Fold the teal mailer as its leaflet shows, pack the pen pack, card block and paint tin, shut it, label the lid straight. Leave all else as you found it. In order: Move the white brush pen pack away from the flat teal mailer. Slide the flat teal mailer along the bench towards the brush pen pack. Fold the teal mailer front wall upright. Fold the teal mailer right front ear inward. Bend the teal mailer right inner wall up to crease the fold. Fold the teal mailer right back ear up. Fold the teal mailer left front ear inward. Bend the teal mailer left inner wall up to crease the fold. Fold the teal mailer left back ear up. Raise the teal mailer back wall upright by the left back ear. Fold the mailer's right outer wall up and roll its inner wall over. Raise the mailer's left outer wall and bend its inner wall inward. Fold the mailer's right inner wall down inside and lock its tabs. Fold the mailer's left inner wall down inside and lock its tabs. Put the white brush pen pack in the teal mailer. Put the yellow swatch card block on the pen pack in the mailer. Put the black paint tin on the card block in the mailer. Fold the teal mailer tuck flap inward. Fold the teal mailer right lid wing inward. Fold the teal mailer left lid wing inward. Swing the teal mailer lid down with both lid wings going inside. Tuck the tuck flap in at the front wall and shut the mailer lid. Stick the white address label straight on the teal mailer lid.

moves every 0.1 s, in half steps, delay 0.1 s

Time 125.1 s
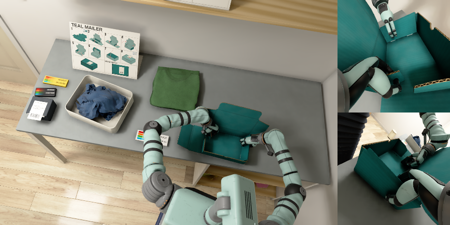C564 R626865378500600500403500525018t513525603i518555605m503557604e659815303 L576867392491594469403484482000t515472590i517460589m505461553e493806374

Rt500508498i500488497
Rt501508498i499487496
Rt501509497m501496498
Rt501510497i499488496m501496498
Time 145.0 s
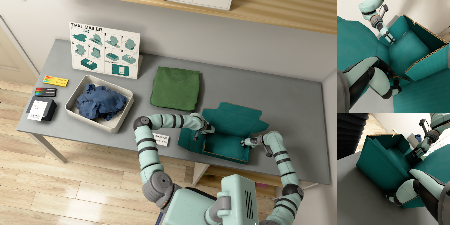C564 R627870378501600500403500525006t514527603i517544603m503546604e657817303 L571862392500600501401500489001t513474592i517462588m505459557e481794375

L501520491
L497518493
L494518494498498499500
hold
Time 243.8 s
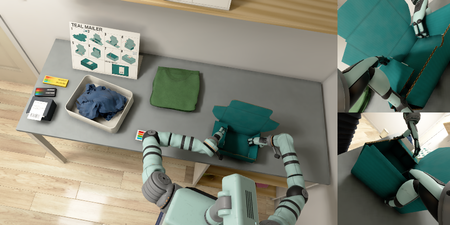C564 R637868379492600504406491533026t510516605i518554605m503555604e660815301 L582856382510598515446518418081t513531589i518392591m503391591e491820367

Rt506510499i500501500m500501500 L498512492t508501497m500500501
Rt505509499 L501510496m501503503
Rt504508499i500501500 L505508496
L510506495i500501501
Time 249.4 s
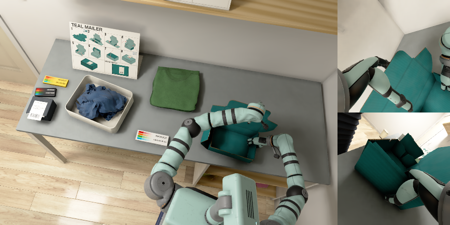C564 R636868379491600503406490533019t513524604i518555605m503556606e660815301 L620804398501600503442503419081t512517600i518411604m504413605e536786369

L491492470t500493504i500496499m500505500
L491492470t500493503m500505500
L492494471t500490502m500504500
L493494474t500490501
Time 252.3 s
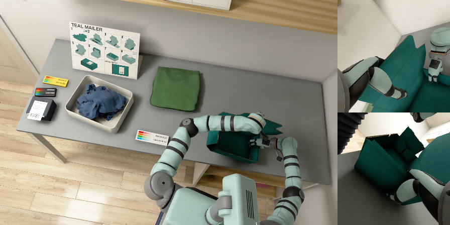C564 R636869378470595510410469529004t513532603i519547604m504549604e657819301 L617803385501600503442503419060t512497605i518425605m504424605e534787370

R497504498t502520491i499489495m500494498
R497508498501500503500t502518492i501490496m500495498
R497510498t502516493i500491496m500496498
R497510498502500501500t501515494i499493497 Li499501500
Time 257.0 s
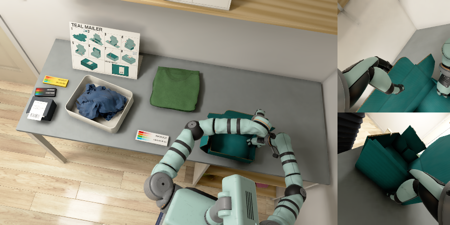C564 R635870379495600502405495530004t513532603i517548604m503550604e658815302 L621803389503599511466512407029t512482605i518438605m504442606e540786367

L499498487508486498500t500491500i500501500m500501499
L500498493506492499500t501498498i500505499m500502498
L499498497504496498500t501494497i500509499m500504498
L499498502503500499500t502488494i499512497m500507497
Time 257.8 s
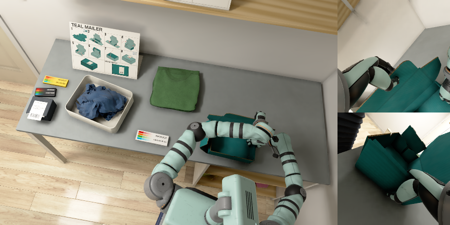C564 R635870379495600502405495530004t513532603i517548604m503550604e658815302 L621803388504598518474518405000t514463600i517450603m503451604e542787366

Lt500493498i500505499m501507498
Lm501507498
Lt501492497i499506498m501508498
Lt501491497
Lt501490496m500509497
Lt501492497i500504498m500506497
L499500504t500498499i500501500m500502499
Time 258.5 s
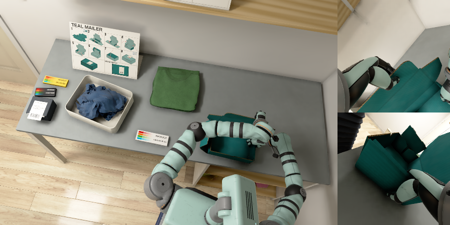C564 R635870379495600502405495530004t513532603i517548604m503550604e658815302 L621803389504598518474518405000t514463601i517451603m504453606e542786366

L502500508t500501500i500499500m500499500
L501500510t500502500i500499500m500499500
L501500513t500502500i500498500m500498500
L501496513t500502500i500498500m500498500
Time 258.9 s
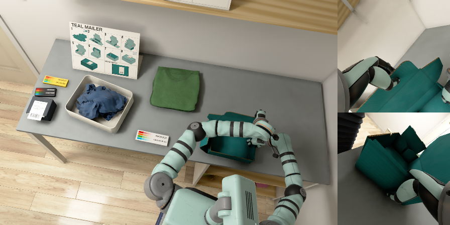C564 R635870379495600502405495530004t513532603i517548604m503550604e658815302 L622803390504598518474518405002t514464601i517450604m504451606e542786366

L501486510t500507501i500494501m500492500
L499464504t499516502i500487501m500488499
L495446497500502500500t499522503i501481502m500484500
L485450476500512500500t499519502m500487500
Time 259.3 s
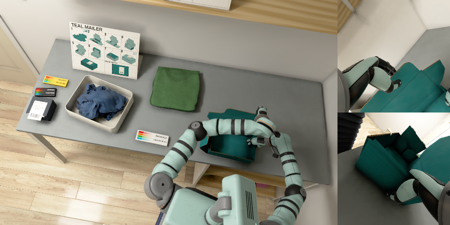C564 R635870379495600502405495530004t513532603i517548604m503550604e658815302 L622798392504598518474518405022t513475603i517440605m504441605e543783365

L476466453500522500500m500492500
L467486440497530501500t500506500i500499499
L466502435497536501500
L468516439501536503500i500501500
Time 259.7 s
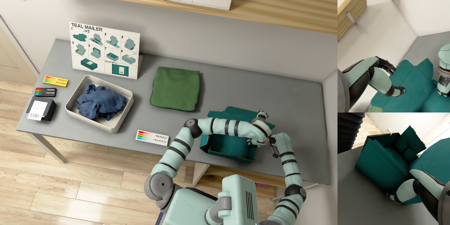C564 R635870379495600502405495530004t513532603i517548604m503550604e658815302 L617792381508598516456518412047t513490604i518429605m504431605e538783368

L472526448502536501500
L479536463504536501500
L485544476507536500500
L490552486510536499500
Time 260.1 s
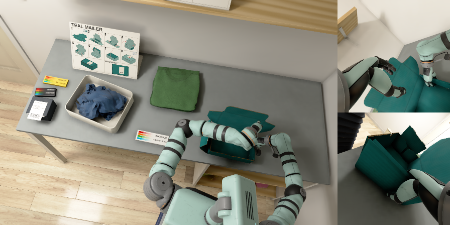C564 R635870379495600502405495530004t513532603i517548604m503550604e658815302 L612799371512598518434521428048t513491604i518430606m504430605e530792371

L493558493513534499500
L493560496513534499500
L492560497511534498500
L492560497511534498500
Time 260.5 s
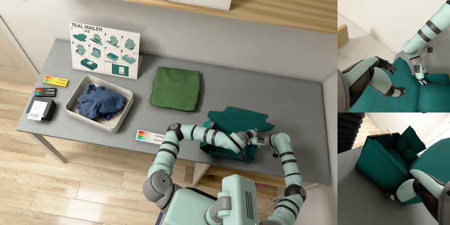C564 R635870379495600502405495530004t513532603i517548604m503550604e658815302 L611812369518596523418528450048t513491604i518430606m504430605e521804371

L494560498514534497500
L494560498514534497500
L494560498512534496500
L494558498512534496500
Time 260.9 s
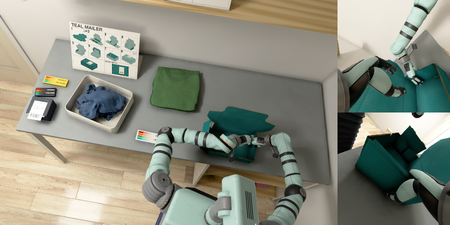C564 R635870379495600502405495530004t513532603i517548604m503550604e658815302 L610825369527592527409533477048t513491604i518430606m504430605e510814370

L492560497511534498500
L494560498513534499500
L496554499512532496500
L496532499507520497500
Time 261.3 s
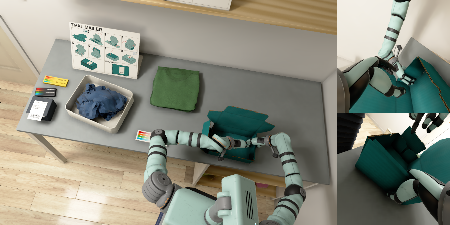C564 R635870379495600502405495530004t513532603i517548604m503550604e658815302 L609839369536589528407536505048t513491604i518430606m504430605e501818369

hold
hold
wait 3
Lt500502500i499497500m500504498
Lt500508501i498491500m500516491
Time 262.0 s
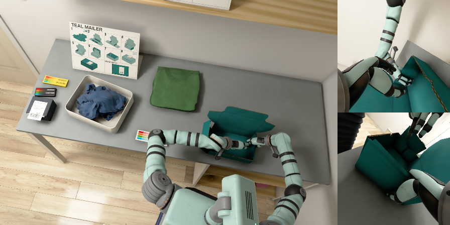C564 R635870379495600502405495530004t513532603i517548604m503550604e658815302 L608842369538588528408537511048t513491604i518430606m504430605e498818369

Lt500515500i496487500m500527477
Lt500516499i496487499m501527467
Lt500512498i498490498m500516468
hold
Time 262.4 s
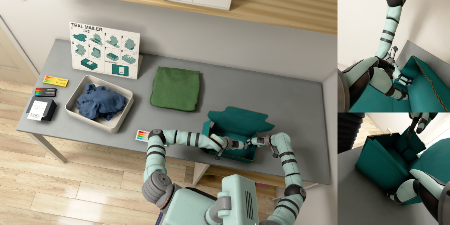C564 R635870379495600502405495530004t513532603i517548604m503550604e658815302 L608842369538588528408537510054t513504605i516418606m505456583e498818369

Li498497499
Lm500500497
hold
Lm500500499
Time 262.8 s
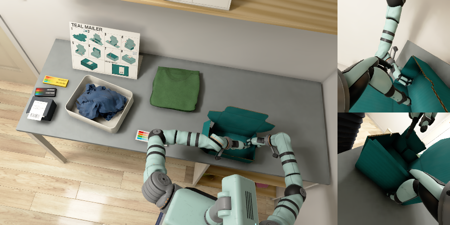C564 R635870379495600502405495530004t513532603i517548604m503550604e658815302 L609842369538588528408537510061t513510603i513412604m505463562e498818369

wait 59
Rt504518492m500496499
hold
hold
hold
hold
hold
hold
hold
hold
hold
hold
hold
hold
hold
hold
hold
hold
hold
hold
hold
L543514490t500493502i500502501
L582528480t500490499i500507501
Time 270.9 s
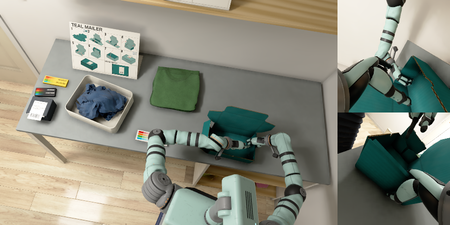C564 R635870379496600502405495530004t513532603i517548604m503550604e658815302 L610842369538588528408537510061t513510603i512412604m505463562e498818369

L588530479t500486494i500511496
L578532479t500487488i500512491
L563534484t500491491i500510491
L545534489t500495500i500506499m500500499
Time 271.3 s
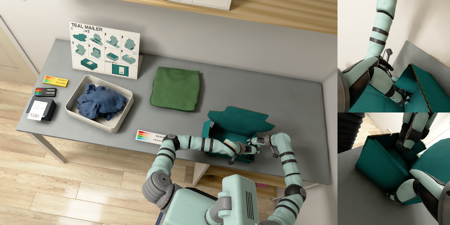C564 R635870379495600502405495530004t513532603i517548604m503550604e658815302 L628850364538588527407536510036t513494596i513426599m505463562e516822364

L523532494t500500498i500499498m500501500
L507530497t500499497i500501498
L500526500t500492497i501508498m500500499
L498524499t501485498i502517497m500500497
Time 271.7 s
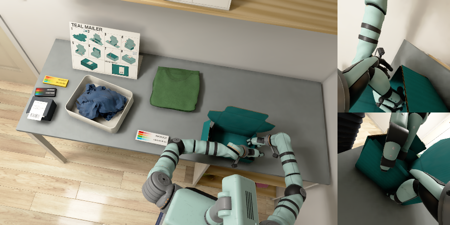C564 R635870379495600502405495530004t513532603i517548604m503550604e658815302 L633857363538588528408537510032t513491593i513429596m505464562e522825360

L498522499t500502498i500499496m500500501
L498524499t500501499i500498498m500501502
R499508497 L498524499t500505498i499495497m500500503
Lt499505499i499496498m500500504
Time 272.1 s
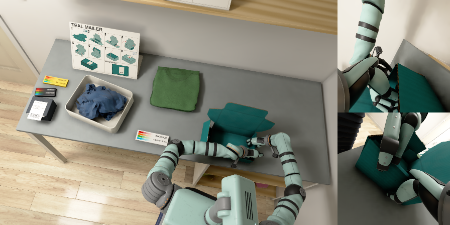C564 R635870379496600502405495530004t513532603i517548604m503550604e658815303 L633859363539588528408537511026t513486592i513434593m505462557e522826359

L501520498t500505500m500501505
Li500496500m500502506
Rt503513495i500493498m500497499 Lm500502507
R499506497t501504499i500498500m500499500 Lm500502508
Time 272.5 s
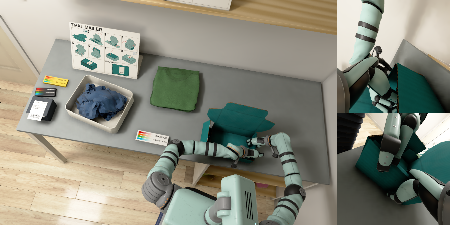C564 R635870379496600502405495530004t513532603i517548604m503550604e658815303 L633859363538588528408537511033t513491591i513431591m505461557e522826359

R499504497t500499500i500501500m500501500 Lm500503508
Rt500499500m500501500 Lm500502509
Rt500499500i500502500m500502500 L501518498m500502509
Rt500498500i500504500m500503500 L501508498
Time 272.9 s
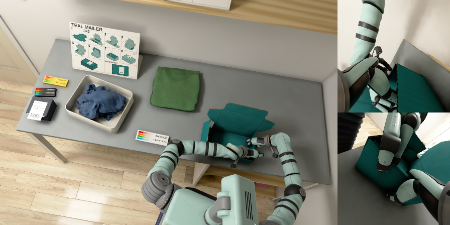C564 R635870379495600502405495530007t513529603i517548604m503551604e658816302 L633859363539588528408537511032t513491592i513430592m505463558e522827359

Rt500494500i500508501m500507501 L501496498m500501509
R501504498t500490500i500513501m500511501 L502482501m500501509
R499506497t500492501i500515502m500512502 L502468501
R498508499i501515502m501511502 L500458500m500500501
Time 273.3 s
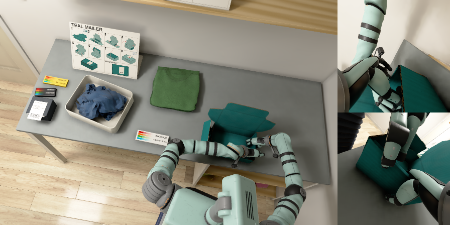C564 R635870379495600502405495530020t513522603i517553603m503556604e658816302 L633856363538588528407536510031t513491592i513430592m505465568e522826359

Ri501513502m501509502 L498460499m500500497
Ri501513502 L497474501m500500496
Rm500506502 Lm500500496
R499510497i500509502 Lm500499497
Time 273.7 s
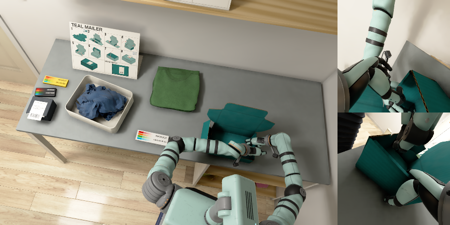C564 R635870379495600502405495530030t512519604i518561605m504563605e658815302 L633850363538588528408537510031t513491592i513430592m505465565e522823361

Rm500503501
Rm499503501 L498494499m500499499
Ri500507501m499501501 L494470501499502502500
Ri500506501 L486446510497502505500e495454533
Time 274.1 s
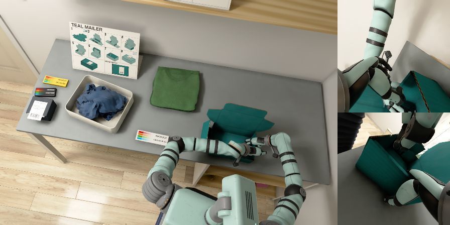C564 R635870379495600502405495530031t513519604i518562605m504564605e658815302 L633849363538588528407536511032t513491592i513430592m505463563e522823362

Rm500499501 L460448524492504516500e478432548
Rm500499501 L435462541488508526500
Rm500498501 L423472548485510531500
Ri500505501m500497501 L421478549484510532500
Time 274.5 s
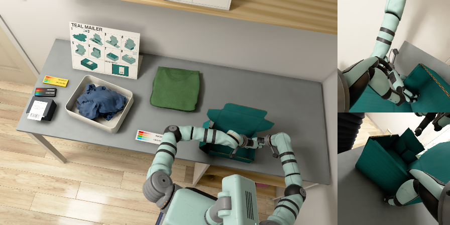C564 R635870379495600502405494530031t513519604i518562606m504564606e658816302 L622839370526594521404524513032t513491592i513430592m505463563e517810371

L421480549484508532500
Rm500497500 L421480549484508532500
Ri501504500 L422480550484510532500
Ri501503500m499496500 L427480546485510531500
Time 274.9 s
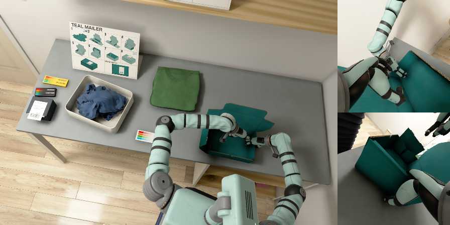C564 R635870379494600502405494530031t513519604i518562606m504563606e658816302 L603835380504600508402503517032t513491592i513430592m505463563e507795377

L456486527490506520500
Rm499495500
Ri500502500 L499498502
Rm500496500
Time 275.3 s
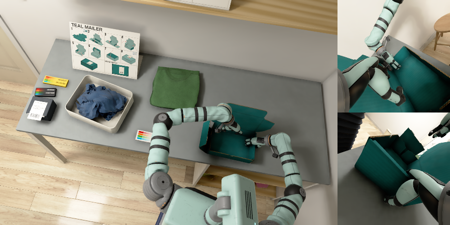C564 R635870379494600503405494530030t513519604i518563606m503561606e658816302 L595833384493600502403493521032t513491592i513430592m505463563e505790378

Ri500501500
Rm500496500 Lt500503503i500495502m500499504
Ri499500500 Lt501513508i500482504m499490520
Lt501525507i503469501m498461534
Ri500499500m501495500 Lt500532498i505469497m498434525
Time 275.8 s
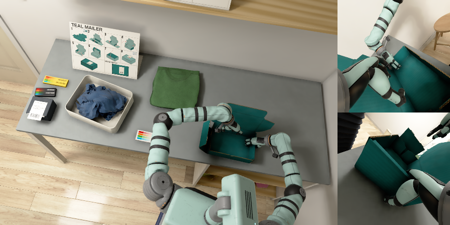C564 R635870379494600503405494530030t513519604i518563605m503561605e658816302 L595833385493600502403493521048t514499597i513418595m504459576e505790378

Ri500499500 Lt499527490m499436506
Lt499516490i503489495
Rt500499500i500498500
Lt500502497
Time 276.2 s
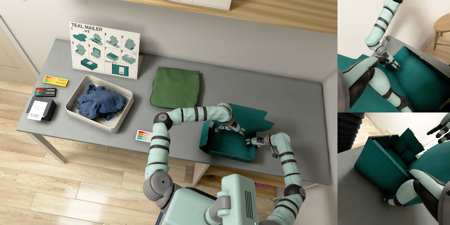C564 R634870379494600503405493530029t513519604i518562605m503561605e658816302 L595833385493600502403493521081t513530591i518391590m503391592e505790378

Ri499498500 L500504500
L496530509
Ri499497500 L490556520499500497500
L486568525
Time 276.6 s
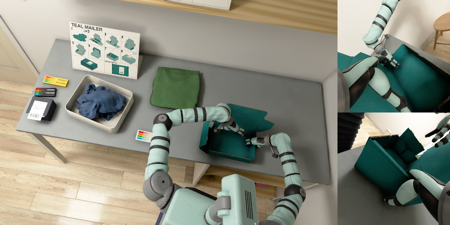C564 R635870379494600503405493530029t513519604i518562606m504559605e658816302 L594838386493600502403493521081t513531589i518390589m503389590e504792378

Rm500498500 L486568525501500496500
Ri500496499 L492556516
L496544507
Rt500501500 L499532502
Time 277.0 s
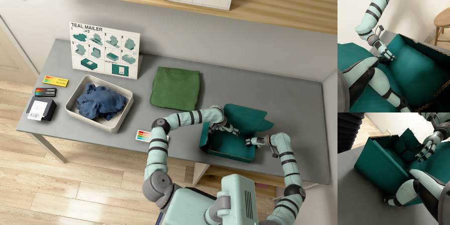C564 R634870379494600502405493530029t513518604i518562605m504559605e658816302 L592852391496600502402496521081t513531589i518390589m503389590e502801376

Rm500499500 L500522500
Rm500499500 L501518498
Ri500498500 L501514498
Rm500501500 L501506498
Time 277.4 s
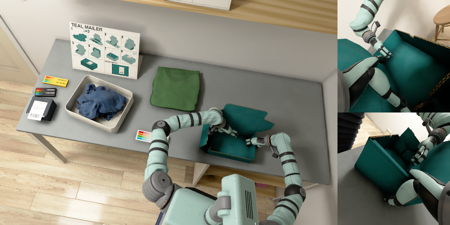C564 R635870379494600502405494530026t513520604i518559605m504558605e658816302 L592857391496600502402495521081t513531589i518390589m503389590e503805374

Ri500499501
Rt500499501m500502501
hold
Ri500500501
Rt500499500i500501500
Lt500500501
Rt500498500
Ri500501500 L501500498
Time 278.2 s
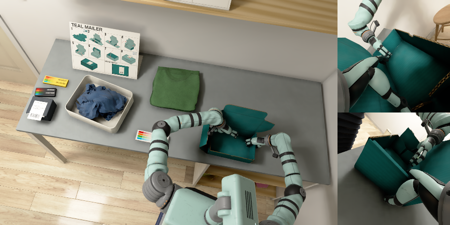C564 R635870379494600502405494530027t513520605i518559605m504559605e658816302 L592858391495600502402495521081t514531588i518390589m503389590e503805374

Ri500502500
Lt499500500
Ri500502501
Rt500505500i500496500m500495500 L500500500t498500500
R502508497t500510500i500490500m500489500 L500502500
